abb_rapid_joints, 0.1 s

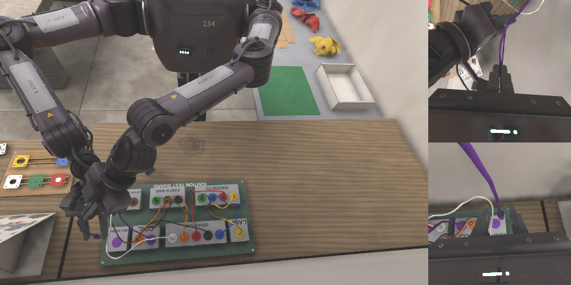R joints 103 59 -119 97 -33 -23 -58, 663 -309 1036, 72 -1 -70, -1 -100 0, 36. L joints 101 -17 -97 41 -45 13 98, 638 -278 1175, 35 -62 -71, 87 49 0, 2. Torso joints 808. Base. Camera 769 -47 1722, -49 12 -87, 9 99 9
T_ROB_R: MoveAbsJ [102.7,58.5,-119.5,97.0,-32.9,-23.2,-58.4], vmax, fine, tool0;
T_ROB_R: g_MoveTo 35.5;
T_ROB_L: MoveAbsJ [101.5,-16.8,-96.9,40.5,-45.1,13.4,97.7], vmax, fine, tool0;
T_ROB_L: g_MoveTo 1.6;
Set_torso [807.5];
Set_base [0.0,0.0,0.0];

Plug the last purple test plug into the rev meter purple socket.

T_ROB_R: MoveAbsJ [102.1,58.4,-119.6,96.6,-32.2,-23.2,-58.8], vmax, fine, tool0;
T_ROB_L: g_MoveTo 0.4;
Set_base [0.1,0.0,0.0];
